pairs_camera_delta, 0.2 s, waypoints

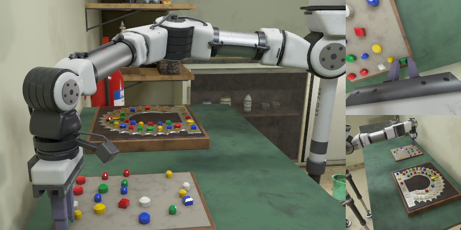R -181 176 585, -1 96 28, -1 28 -96, 22. Base. Camera 364, 1 -96 -28

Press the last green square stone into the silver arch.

position x=+0 y=-1 z=+0 rotation rx=-0.2 ry=-0.1 rz=+0.3 grip=-22 | base forward=+0 left=+0 turn_left=+0.0
